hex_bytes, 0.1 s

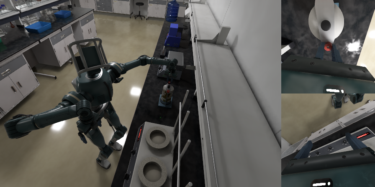R -240 727 440, 0 100 0, 46 0 89, 110. L 308 859 1081, 1 100 -1, -86 1 50, 24. Base. Camera 1070, 3 69 73, 100 -4 0

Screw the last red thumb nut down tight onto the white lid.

8008008008008008000008008008007FB804A7EFEF800800800
